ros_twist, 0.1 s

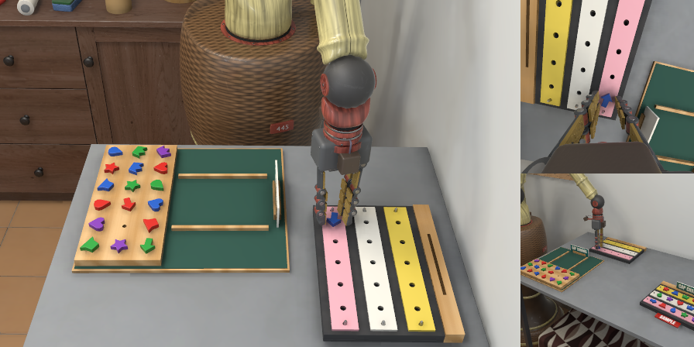R 618 -70 51, -1 0 -100, -8 -100 0, 33. Base. Camera 1393 -511 871, -72 28 -64, 35 94 1

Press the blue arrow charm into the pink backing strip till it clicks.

twist: {linear: {x: 0.003, y: 0.005, z: 0.005}, angular: {x: 0.00, y: 0.00, z: 0.00}}
gripper: {position: 0.015}
cmd_vel: {linear: {x: 0.000, y: 0.000}, angular: {z: 0.00}}
